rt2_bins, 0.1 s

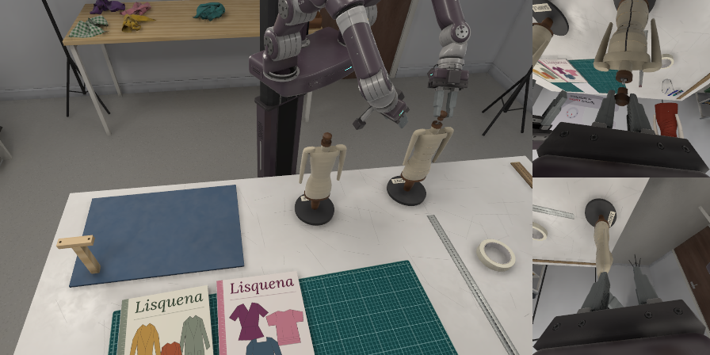R 493 -112 357, 2 67 -74, -100 2 -1, 43. L 567 14 363, 46 -48 -74, 72 69 0, 24. Base. Camera 897 -918 975, -53 42 -73, 62 79 1

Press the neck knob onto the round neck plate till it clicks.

0 128 128 128 128 128 128 138 128 128 126 128 128 128 255 128 128 128
